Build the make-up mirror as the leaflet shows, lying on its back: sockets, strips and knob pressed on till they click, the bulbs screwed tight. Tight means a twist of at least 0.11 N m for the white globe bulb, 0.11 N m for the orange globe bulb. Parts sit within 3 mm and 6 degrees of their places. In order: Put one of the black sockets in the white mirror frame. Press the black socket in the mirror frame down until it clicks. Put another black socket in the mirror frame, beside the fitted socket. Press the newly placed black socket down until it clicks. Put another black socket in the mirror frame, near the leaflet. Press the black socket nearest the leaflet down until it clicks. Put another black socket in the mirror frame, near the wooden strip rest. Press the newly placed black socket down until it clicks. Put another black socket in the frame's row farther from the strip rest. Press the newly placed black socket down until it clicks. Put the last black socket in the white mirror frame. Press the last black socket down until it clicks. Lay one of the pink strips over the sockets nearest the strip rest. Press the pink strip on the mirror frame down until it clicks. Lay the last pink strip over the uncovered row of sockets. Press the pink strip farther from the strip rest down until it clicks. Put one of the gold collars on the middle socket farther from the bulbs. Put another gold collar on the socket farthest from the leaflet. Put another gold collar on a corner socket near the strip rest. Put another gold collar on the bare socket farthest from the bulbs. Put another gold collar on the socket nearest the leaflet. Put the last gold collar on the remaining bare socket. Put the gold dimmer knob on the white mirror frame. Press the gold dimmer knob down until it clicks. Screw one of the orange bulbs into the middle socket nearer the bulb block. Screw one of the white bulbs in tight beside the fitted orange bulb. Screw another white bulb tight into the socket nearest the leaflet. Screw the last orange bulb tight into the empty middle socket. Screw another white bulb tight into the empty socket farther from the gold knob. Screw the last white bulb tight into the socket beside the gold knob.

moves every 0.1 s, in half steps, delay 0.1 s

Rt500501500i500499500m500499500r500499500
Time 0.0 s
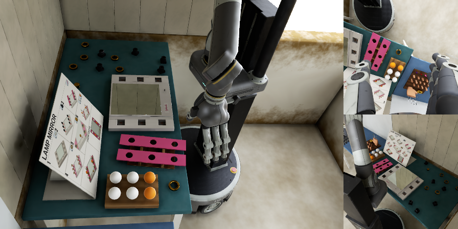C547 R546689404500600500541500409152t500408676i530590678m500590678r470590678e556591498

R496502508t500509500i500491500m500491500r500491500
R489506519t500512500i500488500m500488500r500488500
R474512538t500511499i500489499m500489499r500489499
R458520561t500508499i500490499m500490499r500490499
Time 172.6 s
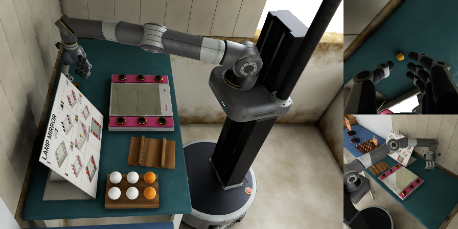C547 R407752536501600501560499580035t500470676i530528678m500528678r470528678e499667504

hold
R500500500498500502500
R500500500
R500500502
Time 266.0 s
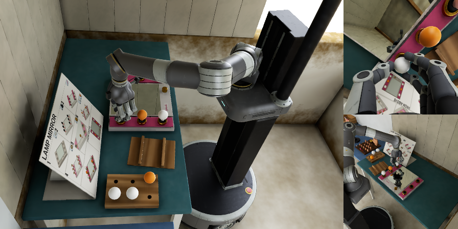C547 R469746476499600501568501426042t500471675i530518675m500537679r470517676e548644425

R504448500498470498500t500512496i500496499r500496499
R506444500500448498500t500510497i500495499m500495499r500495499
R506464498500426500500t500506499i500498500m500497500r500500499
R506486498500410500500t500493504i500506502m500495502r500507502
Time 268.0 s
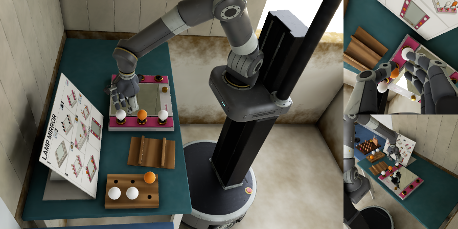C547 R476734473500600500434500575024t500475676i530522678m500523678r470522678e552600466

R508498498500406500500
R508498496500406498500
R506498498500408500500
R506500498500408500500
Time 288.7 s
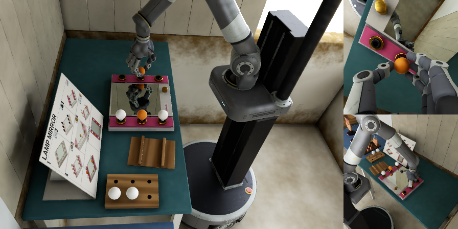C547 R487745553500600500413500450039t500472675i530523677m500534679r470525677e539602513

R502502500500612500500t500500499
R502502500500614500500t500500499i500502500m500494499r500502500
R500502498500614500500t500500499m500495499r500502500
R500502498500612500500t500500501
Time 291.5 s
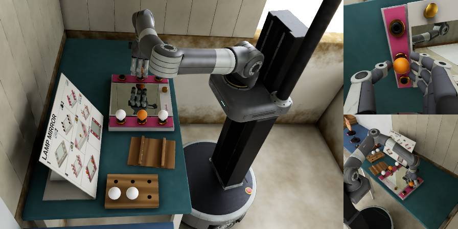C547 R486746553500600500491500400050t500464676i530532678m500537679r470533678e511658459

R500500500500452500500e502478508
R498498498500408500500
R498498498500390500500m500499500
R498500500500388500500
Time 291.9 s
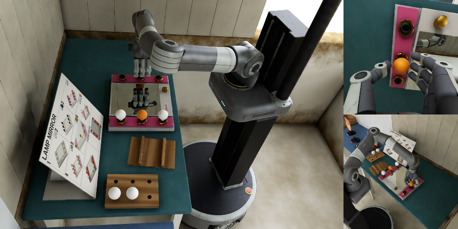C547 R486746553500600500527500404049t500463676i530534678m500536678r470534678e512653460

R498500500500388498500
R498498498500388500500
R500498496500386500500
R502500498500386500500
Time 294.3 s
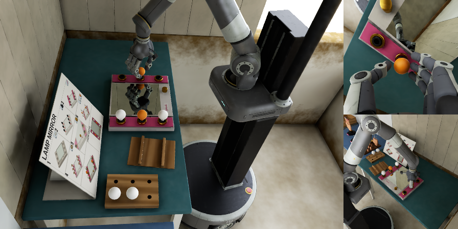C547 R487746553500600500433500426049t500463676i530534678m500535678r470534678e540602517

R498500502498388500500
R498500500498386500500t500505500i500496500m500495500r500496500
R498500500500388500500t500506500i500495500m500494500r500495500
R498500500500396500500i500495500m500499500
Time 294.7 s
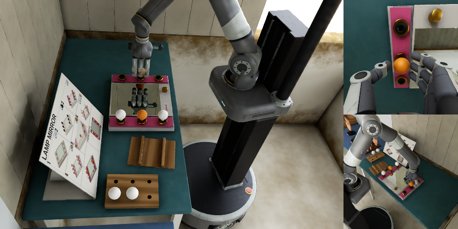C547 R486746553500600500513500401048t500464676i530534678m500534678r470534678e543601525

R500500500500434500500t500503499i500499500m500498499r500500499
R500500500500482500500t500508497i500497499m500495498r500498499
R500500500500540500500t500514495i500495498m500491497r500495498
R502500500500586500500t500516495i500493498m500490498r500493499e487498470
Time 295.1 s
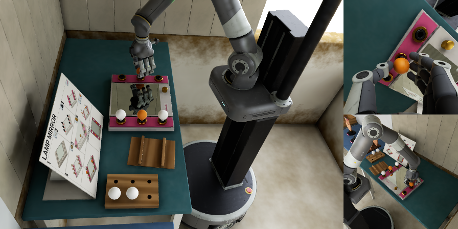C547 R486746553500600500560500420041t500469676i530530678m500533678r470530677e545601529

R502500498500604500500t500516495i500494498m500488497r500494499
R502500496500608500500t500516495i500494499m500485497r500494499
R504500496500608500500t500513496i500497500m500486497r500497500
R502500496500608500500t500509498i500500501m500488498r500500501
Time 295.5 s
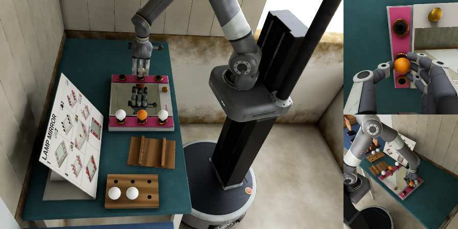C547 R487746553500600500490500401038t500473675i530522676m500534678r470523676e542601523

R502500496500608500500t500506499i500503501m500489498r500503501
R500500496500606500500t500503499i500504501m500491498r500504501
R500502498500606500500t500502500i500504501m500492499r500504501e480508457
R500502498500608500500t500501500i500504501m500493499r500503501
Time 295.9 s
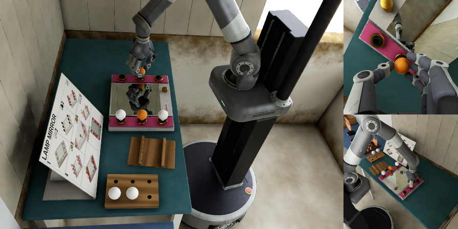C547 R487746552500600500420500441039t500472675i530523677m500534679r470524677e539602515

R500500498500608500500t500501500r500503501
R502502500500608500500t500501500m500494499
R500502500500606498500t500501500i500502500r500502500
R500502498500606498500
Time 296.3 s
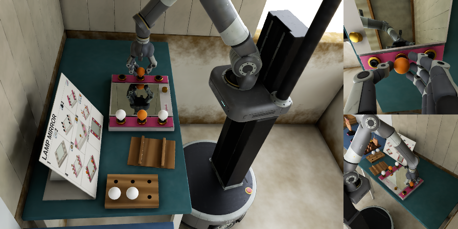C547 R487746552499600500402499520040t500470676i530527677m500534679r470527678e535604506

R500502498500608500500t500500499m500495499
R500502498500608500500
R500502498500606500500t500502499m500494499e474528449
R500502498500606500500t500505499i500498500m500492499r500498500
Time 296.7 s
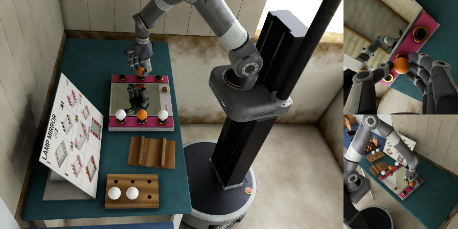C547 R487746552500600500449500586041t500469676i530528677m500533679r470528678e530608497

R500502498500608500500t500510498i500496499m500490498r500496499
R500502498500608498500t500513497i500494499m500488498r500494499
R500502500500606498500t500510497i500496499m500489497r500496499
R500502500500606500500t500507498i500499500m500490498r500499500
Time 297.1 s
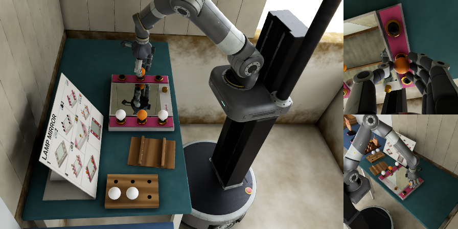C547 R486746552500600500530500595039t500471675i530525677m500533679r470525677e525615485

R500502500500608500500t500504499i500502500m500491498r500502500
R502502500500608500500t500502500i500503501m500492498r500503501
R502502502500606500500t500501500
R500502502500606498500t500501500i500502501r500502501
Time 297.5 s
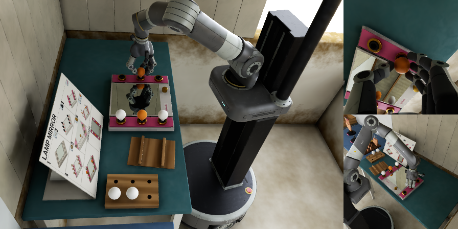C547 R486746552500600500591500542039t500471676i530525677m500534679r470525677e520625475

R500504504500608498500m500494499e477566459
R500504504500608500500t500503499m500493499
R500506504500606500500t500508497i500498499m500491498r500498499
R502508506500606500500t500515495i500494498m500487497r500494498
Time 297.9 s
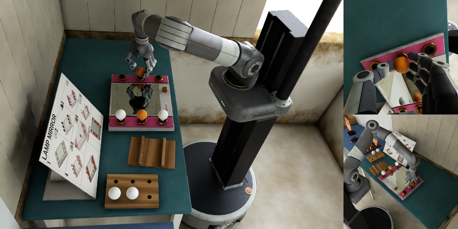C547 R486746552500600500592500461040t500470676i530527678m500533678r470527678e515638466

R502510508500602500500t500522492i500490497m500482496r500490497
R502510506498596500500t500522492m500481495
R504508504498584498500t500520493i500494499m500479495
R508508502500572498500i500496499m500475493r500497499
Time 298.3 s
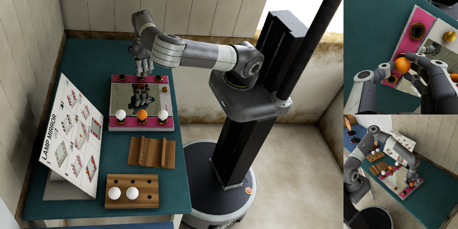C547 R485747554499600500538500408038t500475674i530518675m500535679r470519675e512651462

R506508500500558500500i500498500
R506506498498544500500i500501501m500473493
R504506496498526500500t500516495i500503501m500473492
Rt500515495i500503501r500501500
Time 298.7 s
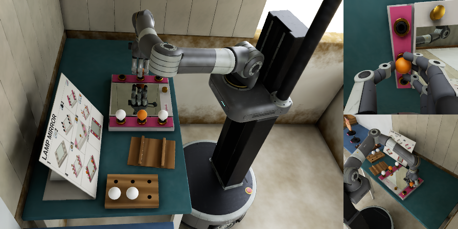C547 R486747554499600501495501400037t500476674i530514674m500536679r470516675e510659460

Rt500514496i500503501m500474493r500501501
Rt500514496m500475493
Rt500510497i500501500m500481495
R502506496t500504499i500499500m500494499r500500499
R502504494t500499500i500500499m500501500r500500499
R502504492t500498500i500502500m500502500r500502500
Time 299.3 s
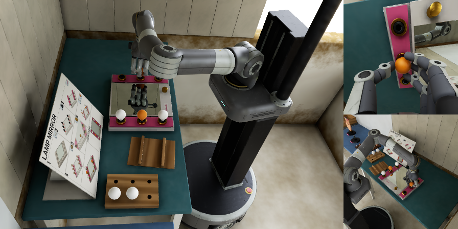C547 R486747554499600501491501400038t500475674i530517675m500536679r470517675e511659459

R502500492t500498500i500504500m500504500r500504500
R502488494t500497500i500505501m500505500r500505501
R504474494498498498500t500493500i500513502m500504499r500512502
R503456478498490498500t500492500i500513502m500499499r500513502
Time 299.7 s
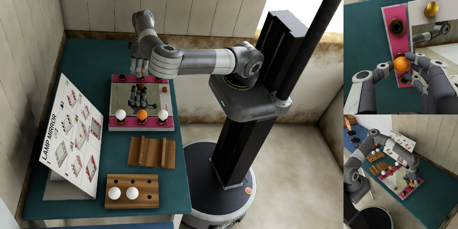C547 R486746553499600501490501400046t500470675i530520675m500539679r470520675e511658458

R502446456498482500500t500494501i500512502m500495499r500511502
R504460436500472500500r500507501
R503484422500466498500r500504501
R501498416500464498500m500498500
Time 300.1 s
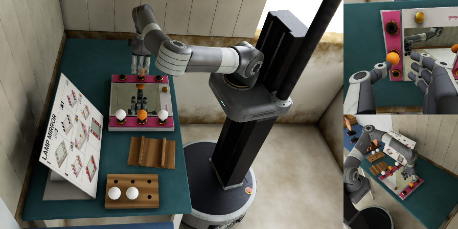C547 R487736544499600500504500400051t500463675i530533677m500537678r470533677e518649451

R503500414500464498500
R503500414500464500500
R503502414498466500500
R501502414498466498500
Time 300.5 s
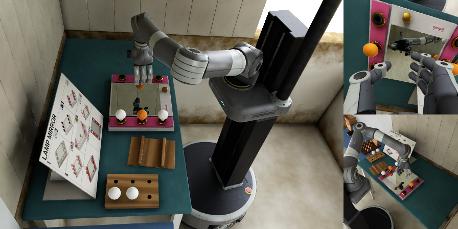C547 R487736524500600501531501405049t500463676i530534678m500535678r470535678e531646438

R501500416500464498500
R501500414500464500500
R503502414498464500500
R503502414498464500500
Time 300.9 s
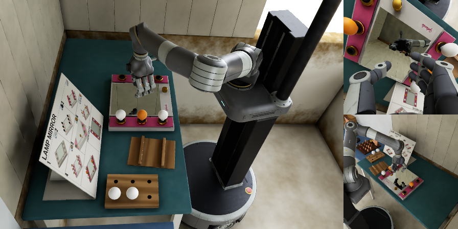C547 R487736505500600501556501417049t500463676i530534678m500535678r470535678e545643427

R501500414498466500500
R503500414500466500500
R503502416500464500500
R501502416498464500500
